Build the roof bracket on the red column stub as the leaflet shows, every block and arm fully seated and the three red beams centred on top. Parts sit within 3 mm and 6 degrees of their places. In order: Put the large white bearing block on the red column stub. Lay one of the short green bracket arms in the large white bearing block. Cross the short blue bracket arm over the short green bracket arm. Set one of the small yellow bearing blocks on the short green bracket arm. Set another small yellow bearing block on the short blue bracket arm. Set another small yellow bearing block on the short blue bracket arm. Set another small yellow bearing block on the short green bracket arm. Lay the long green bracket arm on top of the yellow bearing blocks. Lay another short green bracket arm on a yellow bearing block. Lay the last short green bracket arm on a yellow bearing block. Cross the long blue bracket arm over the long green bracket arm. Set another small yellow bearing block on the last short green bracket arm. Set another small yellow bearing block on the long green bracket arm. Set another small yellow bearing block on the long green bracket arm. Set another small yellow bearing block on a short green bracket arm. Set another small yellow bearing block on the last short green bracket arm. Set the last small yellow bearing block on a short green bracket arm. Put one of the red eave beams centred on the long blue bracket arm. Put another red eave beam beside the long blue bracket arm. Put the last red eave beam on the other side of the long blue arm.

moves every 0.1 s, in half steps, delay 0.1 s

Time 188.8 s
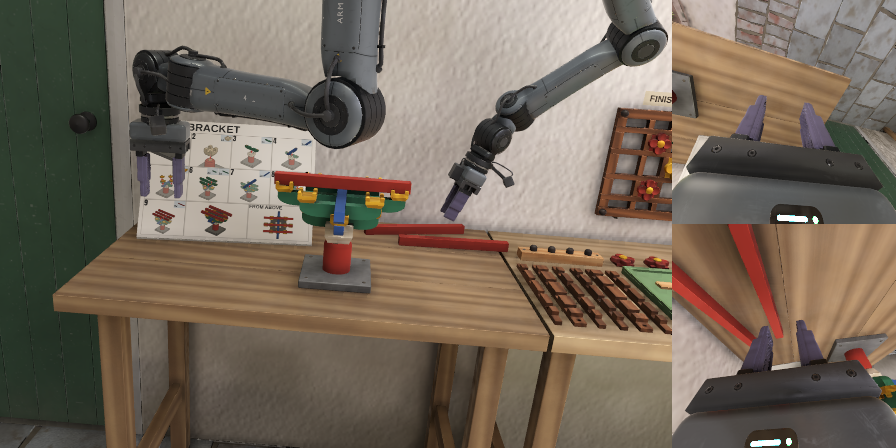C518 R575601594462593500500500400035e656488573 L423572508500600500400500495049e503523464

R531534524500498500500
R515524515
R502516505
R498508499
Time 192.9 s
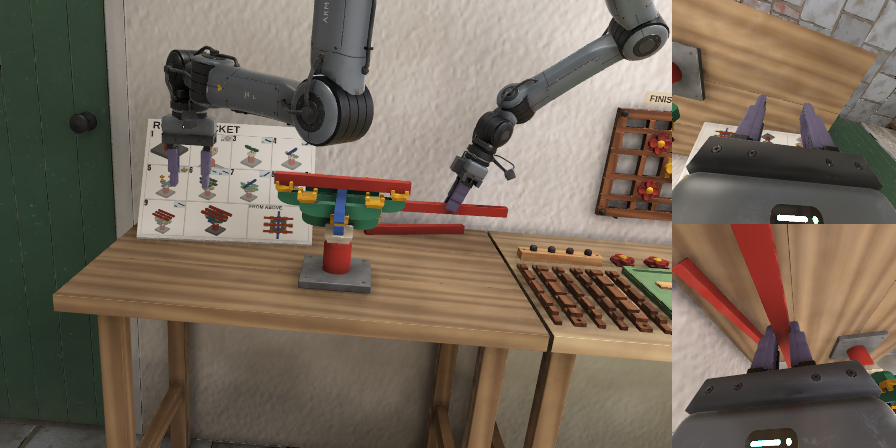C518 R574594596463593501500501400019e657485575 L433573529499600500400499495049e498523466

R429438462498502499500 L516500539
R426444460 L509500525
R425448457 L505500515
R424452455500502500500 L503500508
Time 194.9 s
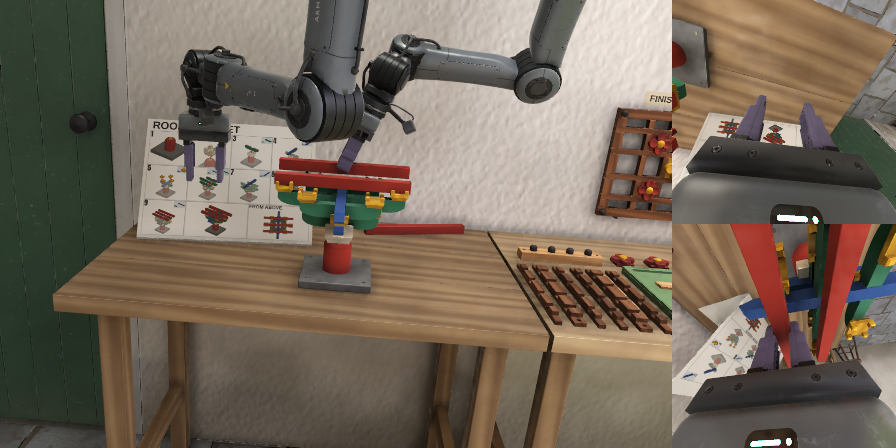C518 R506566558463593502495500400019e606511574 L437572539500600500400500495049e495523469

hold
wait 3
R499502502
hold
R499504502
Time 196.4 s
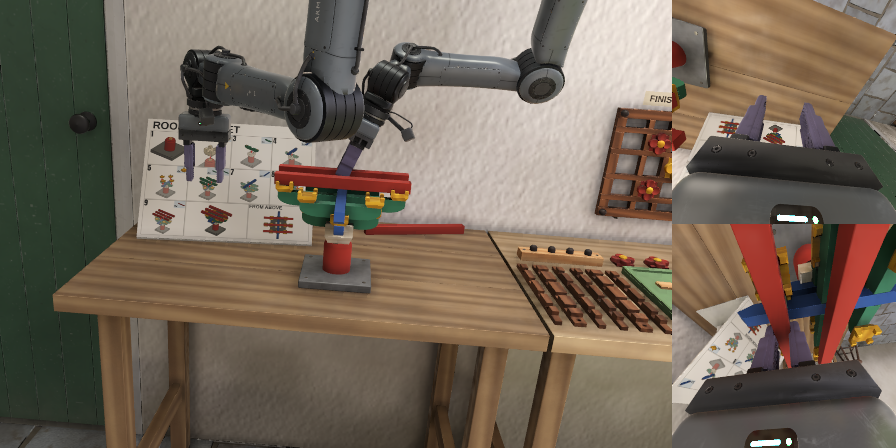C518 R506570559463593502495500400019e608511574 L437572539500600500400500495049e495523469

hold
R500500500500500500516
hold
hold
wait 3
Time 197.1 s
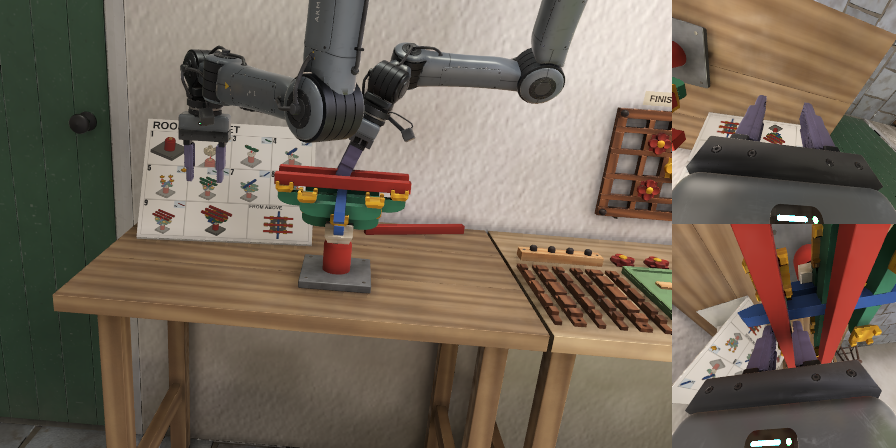C518 R506570559463593502495500400033e608511574 L437572539500600500400500495049e495523469

hold
hold
R500488500
R501472503e492496508
R506460511501498498500
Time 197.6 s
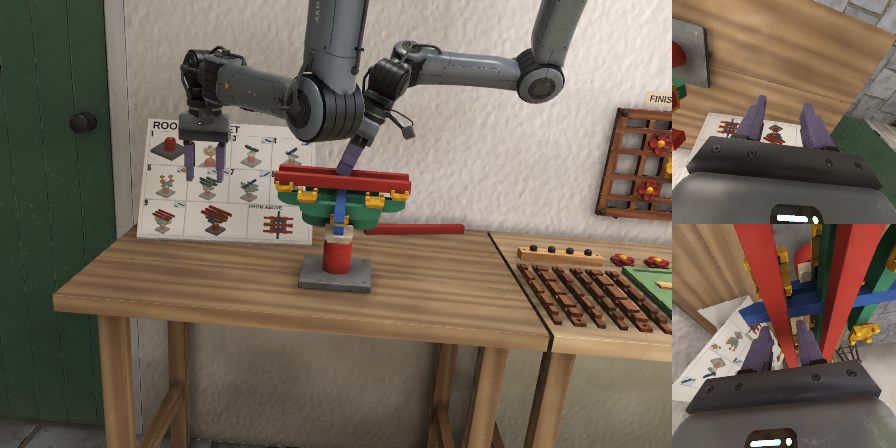C518 R506568559463593502495500400035e608511574 L437572539500600500400500495049e495523469

R516458524500496496500e483482530
R532478544499494493500e501460559
R547504563499494491500e525450565
R555528575500492489500e540462543
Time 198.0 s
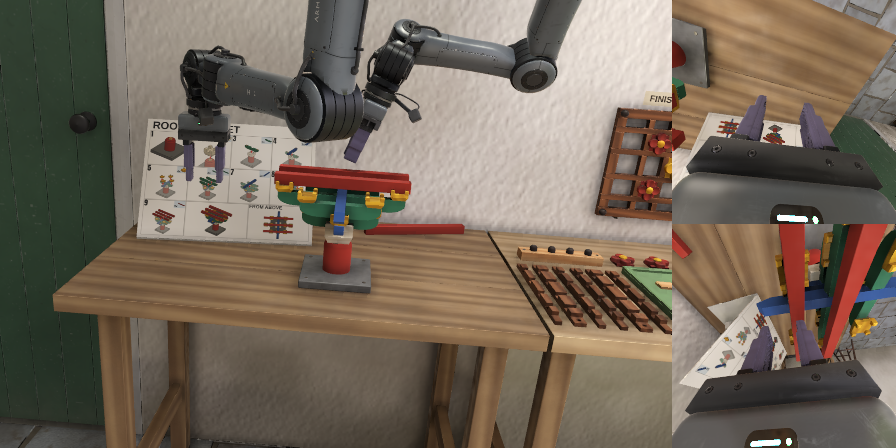C518 R511562566466594501499500400035e606506581 L436572539500600500400500495049e495523469

R556542578500490489500e545474523
R556548578500492489500e541478515
R558550579500492489500
R556552578500492489500
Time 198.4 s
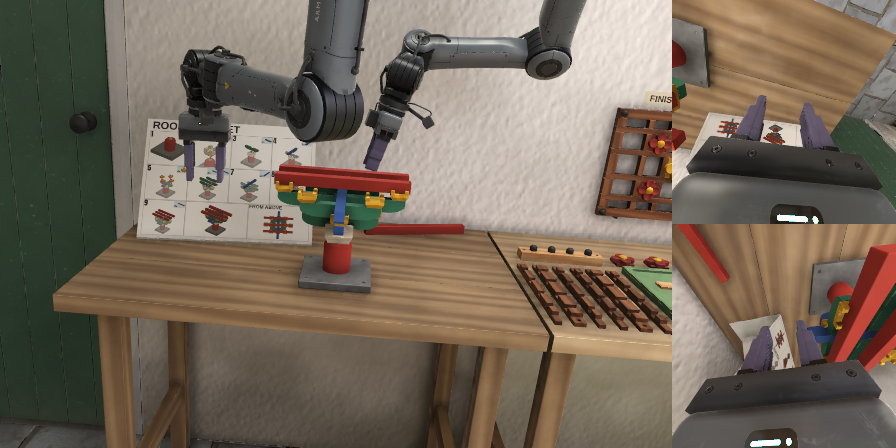C518 R524571583474597499505500400035e615499588 L437572539500600500400500495049e495523470

R556552578502492490500
R553556576502490490500
R549562575502490490500e499500502
R540568571502492490500
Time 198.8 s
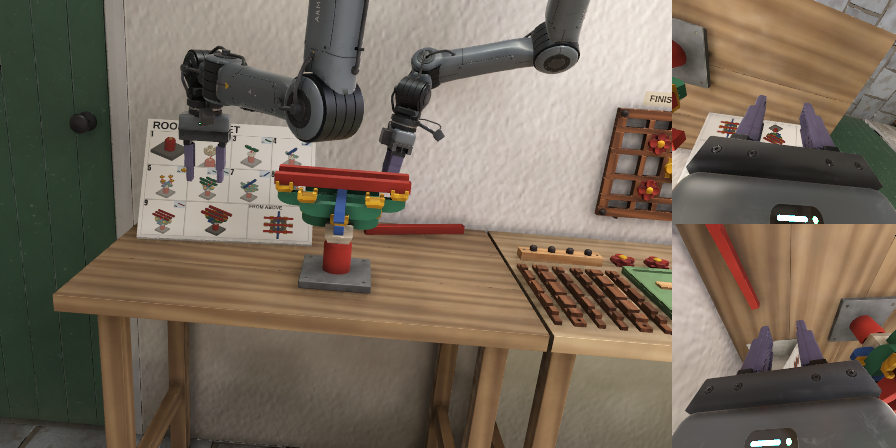C518 R537584600482598498512500401035e620496590 L437572539500600500400500495049e495523469

R532576563503492488500
R522576555502492490500
R517572546501494492500
R511562535503494493500
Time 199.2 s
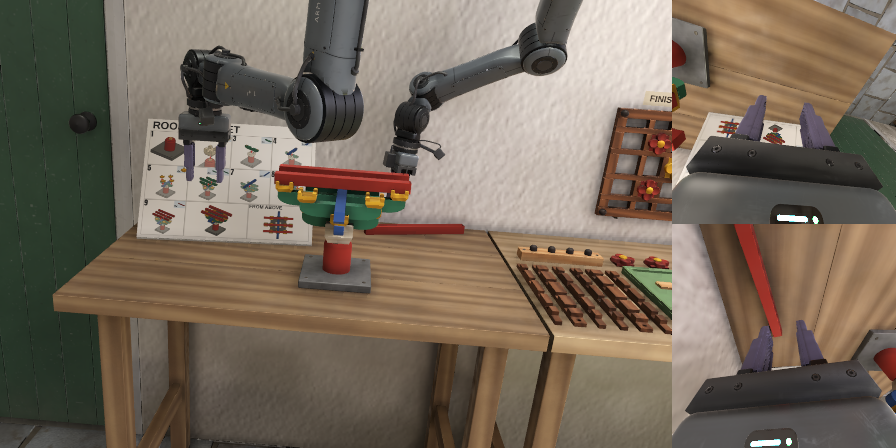C518 R543600614490599497518499402035e614498590 L437572539499600500400499495049e495523469

R504550526502496494500
R501532518
R502520510
R503510503
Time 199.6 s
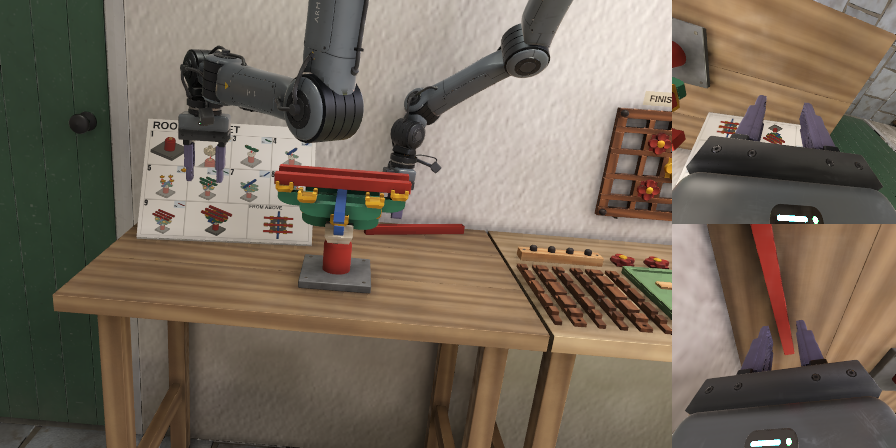C518 R544610619493600498521500402035e604499590 L436572539499600500400499495049e495523469

hold
hold
hold
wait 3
R510506502
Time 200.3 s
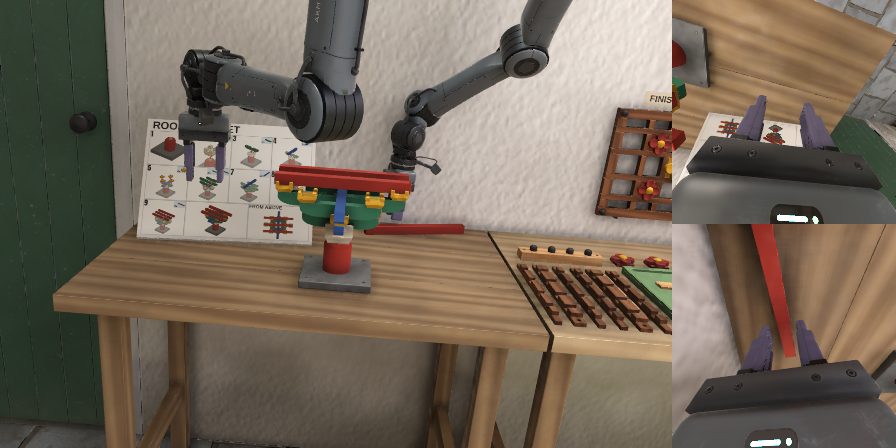C518 R544611619493600498521500402035e603500589 L437572539500600500400500495049e495523470

R522512505
R534518508
R536524508
R526528506
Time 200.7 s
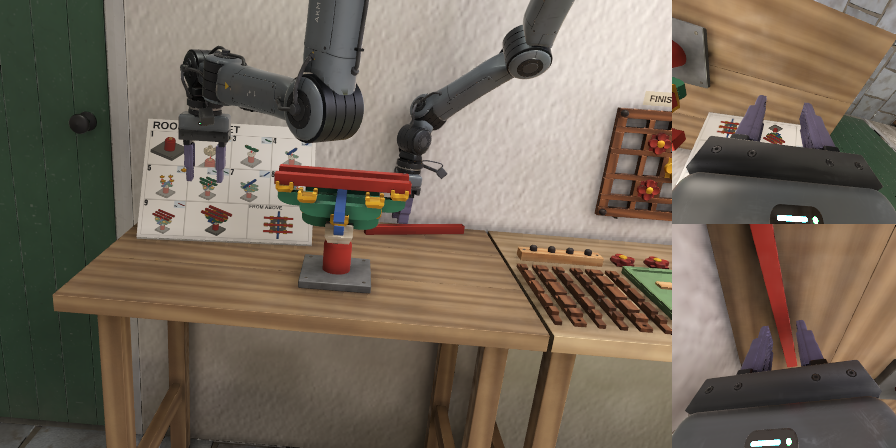C518 R550614621493600498521500402035e605500589 L437572539500600500400500495049e495523470

R512530503
R502524501
R500518500
hold
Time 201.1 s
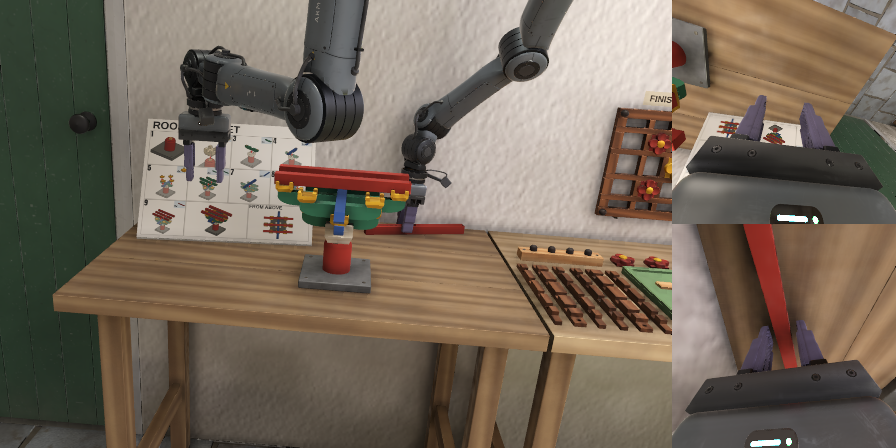C518 R552620621493600498521500402035e603501588 L437572539500600500400500495049e495523470

hold
hold
R500500500
R500500500500500500465
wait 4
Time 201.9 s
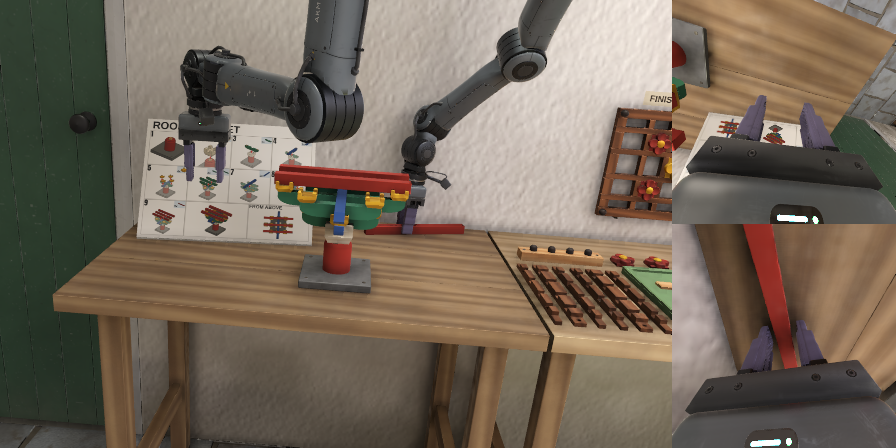C518 R552620621493600498521500402035e601502587 L437572539500600500400500495049e495523470

hold
hold
hold
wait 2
R500488494 L502500490
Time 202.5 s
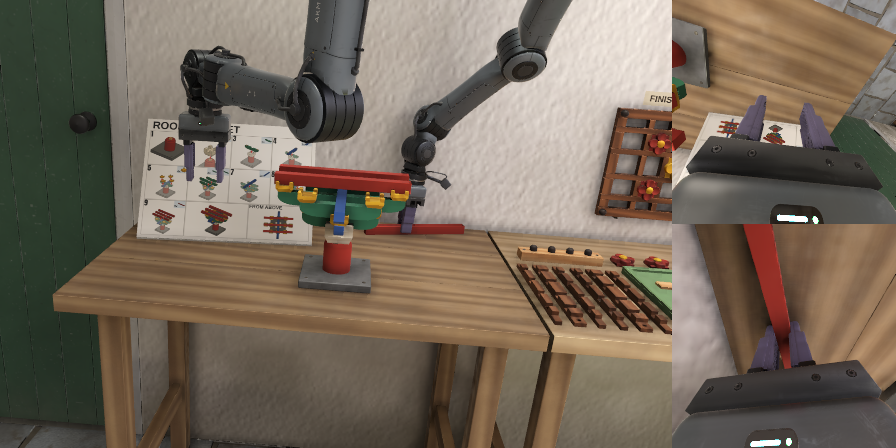C518 R552620621493600498521500402019e601502587 L437572539500600500400500495049e495523470

R499474487 L506500476
R500452478 L512502455
R499430467500502500500 L515500439
R499414461500506500500 L516500431
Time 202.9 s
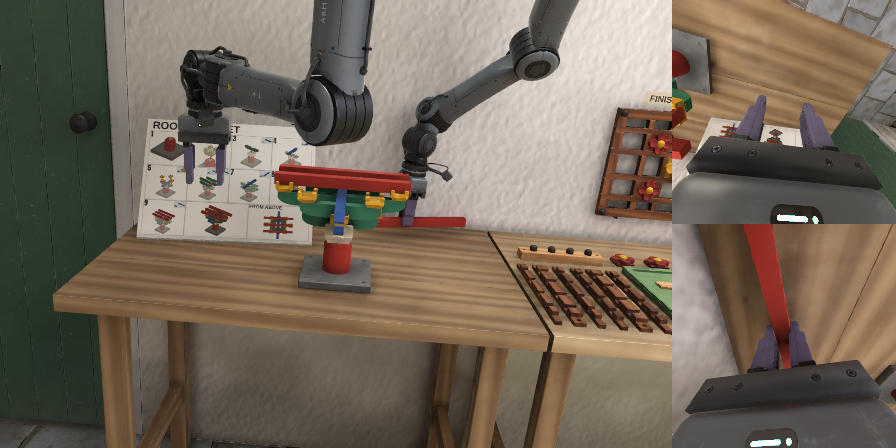C518 R552612617493600499520500402019e609500588 L438572532499600500400499495049e498523466

R499408456500506500500 L515500435
R495408455498506499500e544476510 L512500446
R490410450498506499500e528478512 L509500458
R482414445498504499500 L505500472
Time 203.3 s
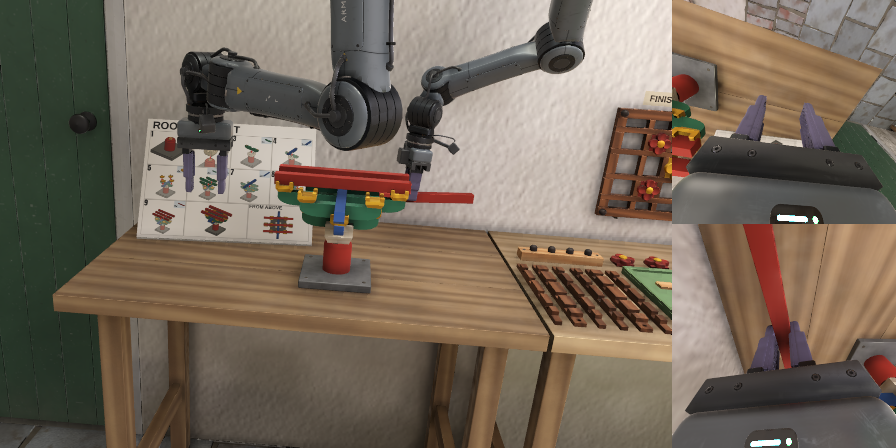C518 R551592608493600499516500401019e622496590 L441572518500600500400500495049e508523458

R476420438498504499500 L503500482
R465428433500506500500e481486520 L501500492
R456436429500506500500e461474536
R451444425498506499500e442470539
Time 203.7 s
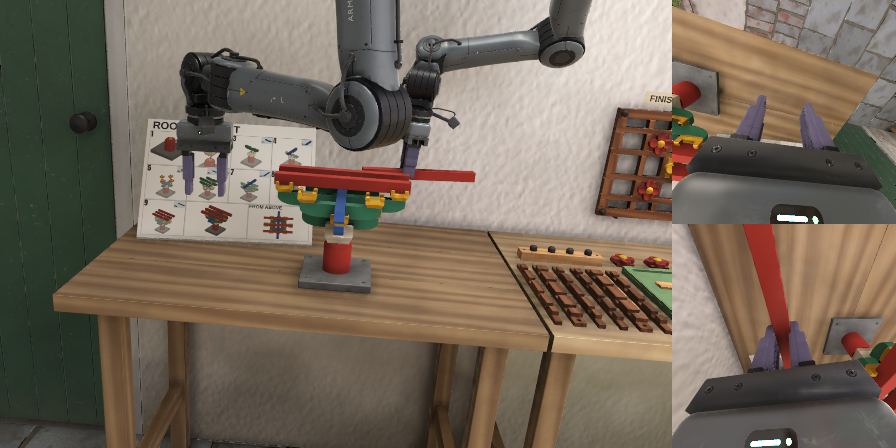C518 R545575593492600500512501401019e623493592 L442572515500600500400500495049e511522456

R448452422498506499500e428470537
R445458418498506499500e415470532
R443462418498504499500e404468527
R443466420498504499500e394464520
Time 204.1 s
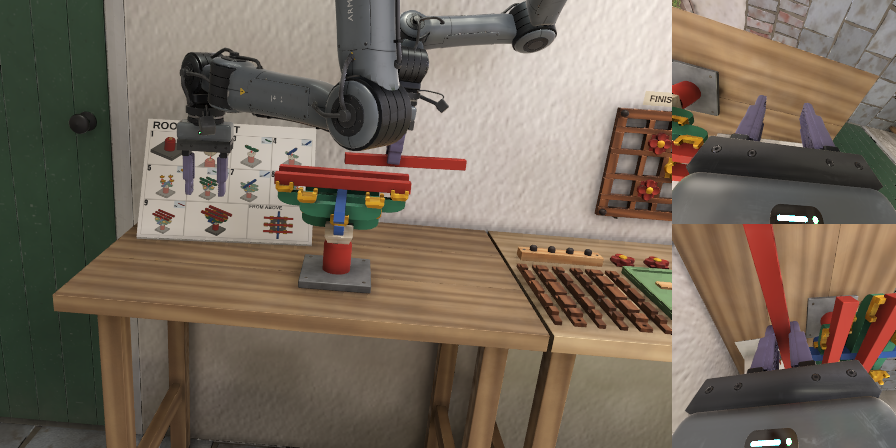C518 R533564576492600500507500400019e608486600 L442572515500600500400500495049e510522456

R442472417498506499500e386460513
R442478415500506500500e380458502
R442482415500506500500e376456489
R441486414498506499500e377452479
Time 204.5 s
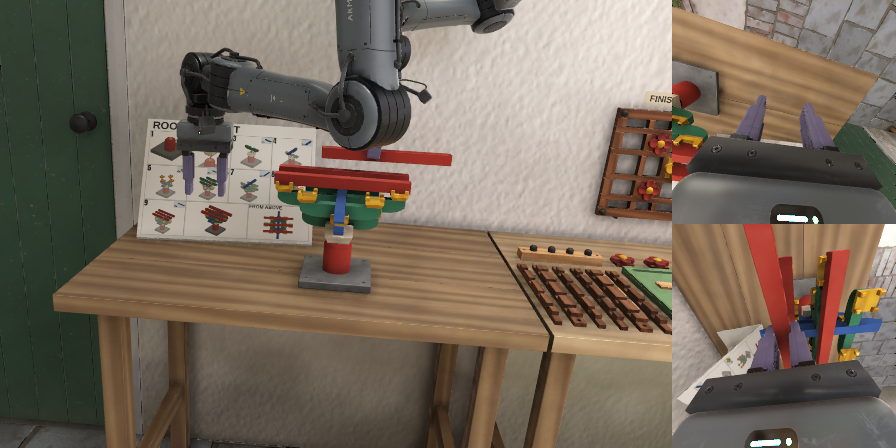C518 R520558557492600500503500400019e584478603 L442572515499600500400499495049e510522456

R440492416498506499500e378450464
R441498414500506500500e382452450
R442504415500504500500e393458440
R447512424500504500500e418482437
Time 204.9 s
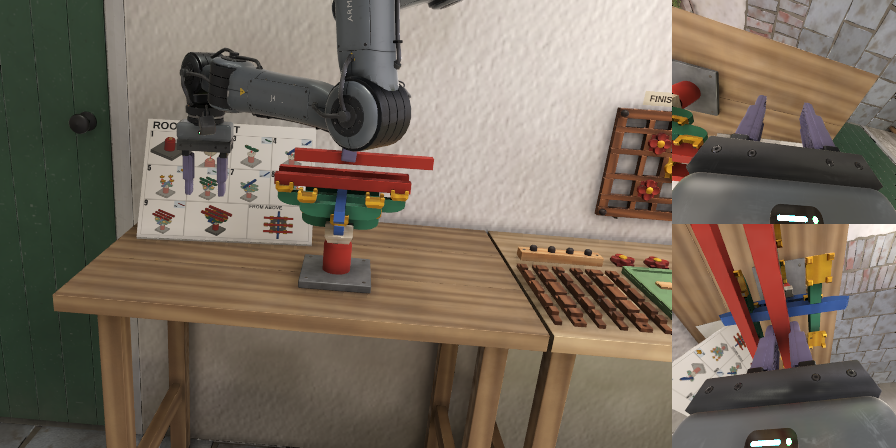C518 R507557538493600500498500400019e556467596 L442572515499600500400499495049e510522456

R454520435500504500500e443510439
R469530455499504502500e470522457
R484536476
R494530493
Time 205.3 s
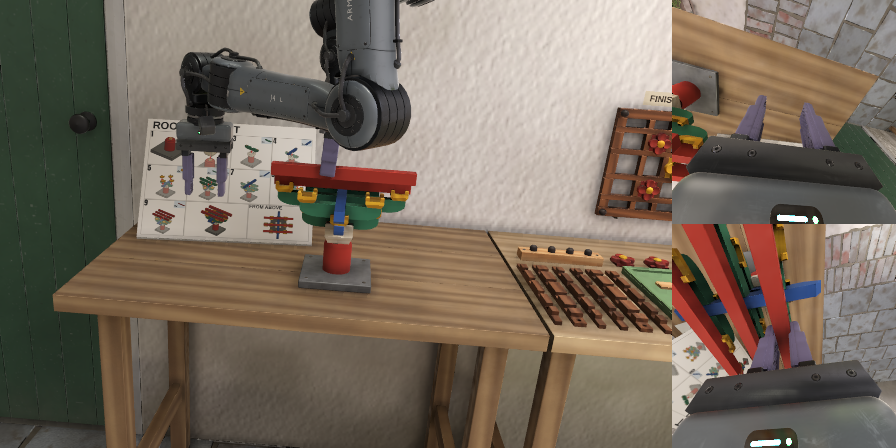C518 R498563526492600501495500400019e542467583 L442572515499600500400499495049e510522456

R499518497e509524495
R499510502
R501504503
hold
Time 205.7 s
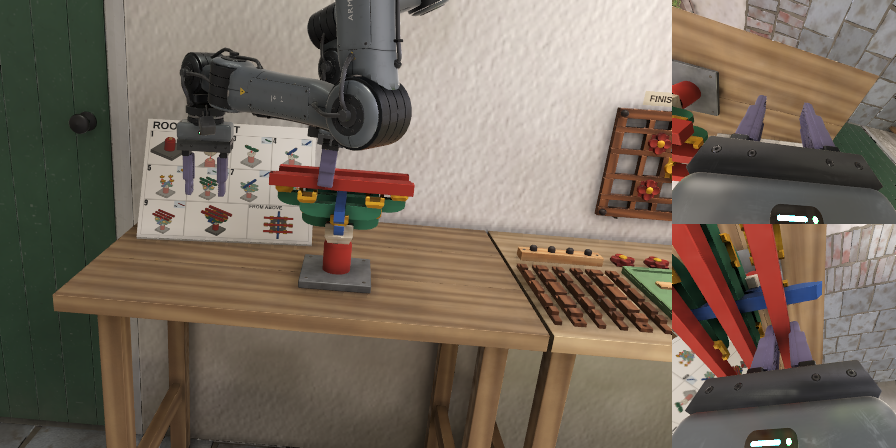C518 R497567526492600500495500400019e543472581 L442572515500600500400500495049e510522456

hold
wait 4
R501502503
R501504503
R500508500
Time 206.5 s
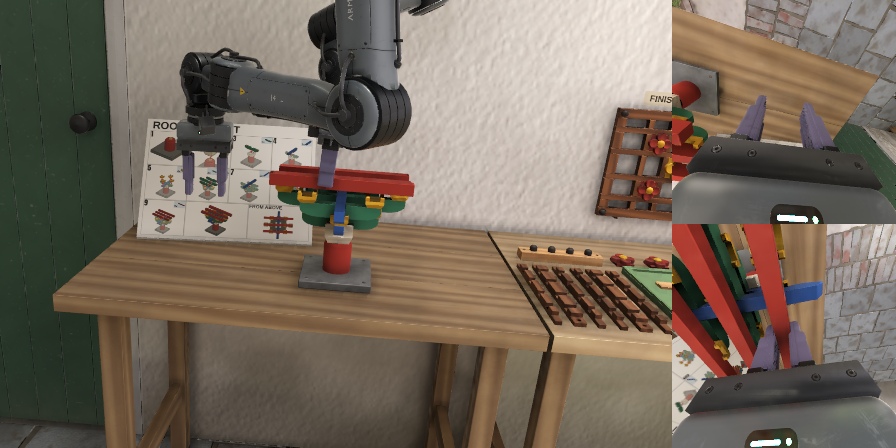C518 R498567526492600501495500400019e543472581 L442572515500600500400500495049e510522456

R500510500
R500510500498500499500
R500510500
R500510500
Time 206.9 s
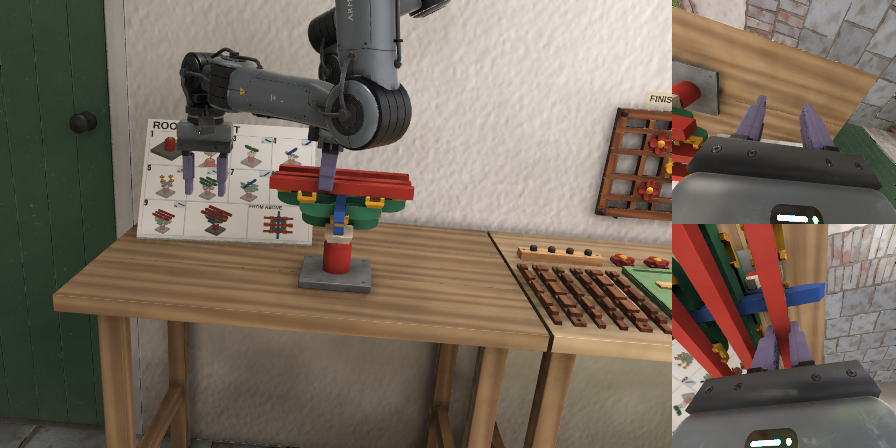C518 R498569526492600500495500400019e543473581 L442572515500600500400500495049e510522456

R500508500
hold
hold
hold
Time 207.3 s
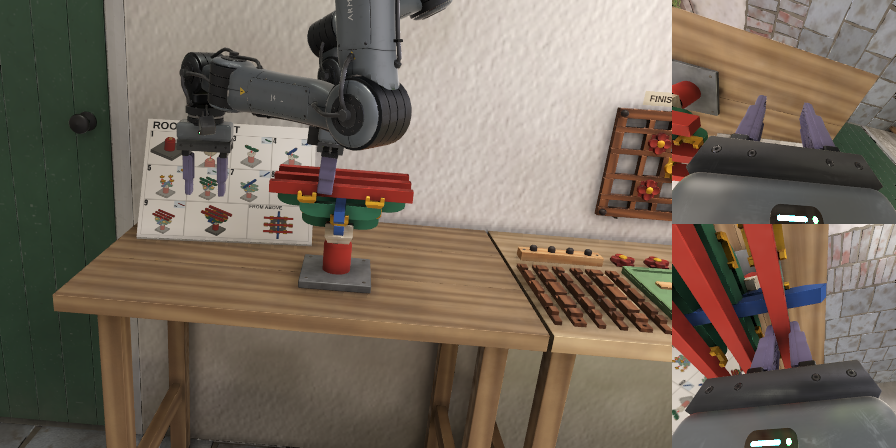C518 R497571526493600500495499400019e544474581 L442572515500600500400500495049e510522456

R500500500500500500512
hold
hold
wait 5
R500486500 L489496495
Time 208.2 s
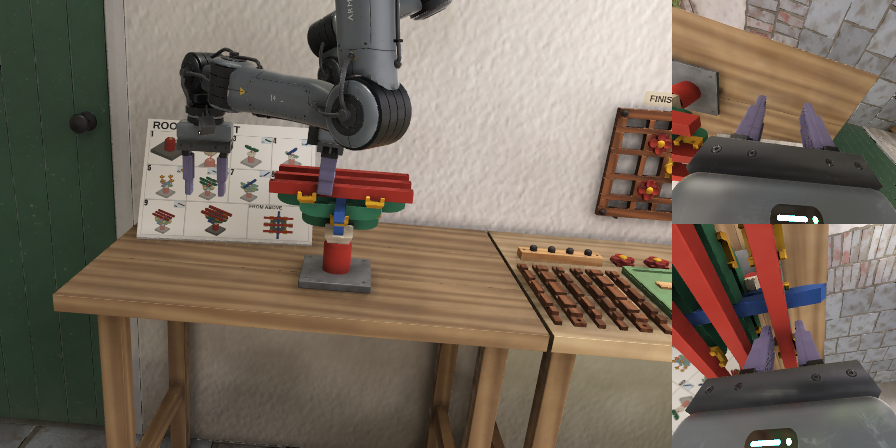C518 R497571526493600500495499400031e544474581 L442572515500600500400500495049e510522456

R504472500 L472490488
R512458503501500503500 L454484481
R526450506502500505500 L442480473
R549454512501502507500 L442478473
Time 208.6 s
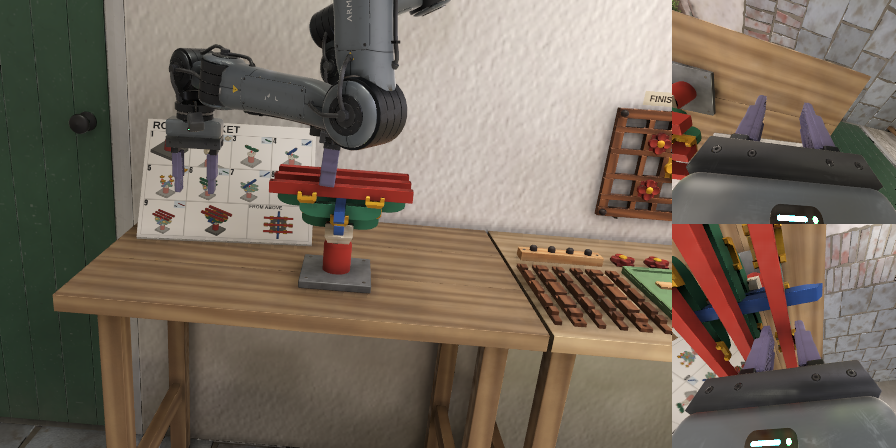C518 R499565526492600500495500400031e544471583 L436570512500600500400500495049e509522459

R568460513499500508500e531464550 L451482477
R581470519501500509500e529454549 L468490484
R583476524501500509500e541466548 L478492491
R576478530499500508500
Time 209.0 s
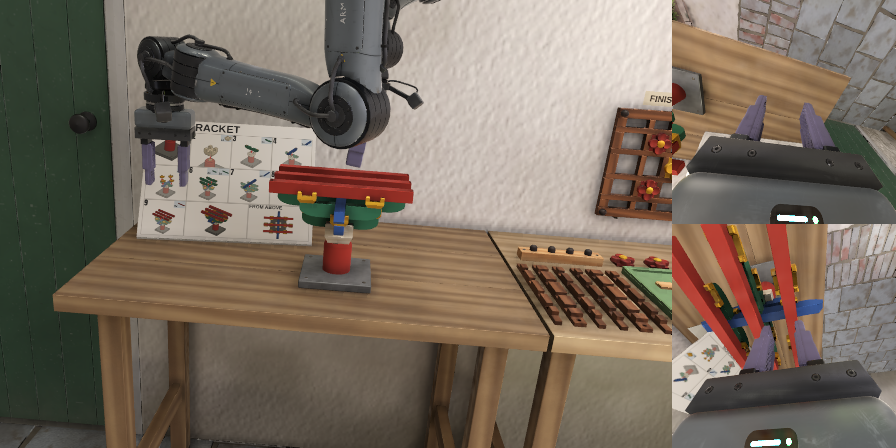C518 R513556529485599501495500400031e550464593 L425567508500600500400500495049e504523464

R564476540500500506500 L498500499
R551474550501500507500
R540474556501500507500e584482548
R527476555500500506500e588486539
